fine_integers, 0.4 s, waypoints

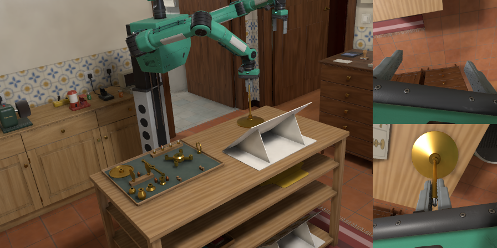R 568 92 208, 0 0 -100, -99 -15 0, 10. L 623 419 484, 0 0 -100, -77 64 0, 110. Base. Camera 1443 -1738 902, -54 74 -40, 83 55 -10
56763,9240,20823,-23846,20440,25,951,62305,41919,48355,13275,-28438,-60,11000,0,0,0

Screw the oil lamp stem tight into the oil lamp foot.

56817,9286,20835,-23051,21350,31,25,62336,41975,48306,13276,-28439,-69,11000,5,8,-1
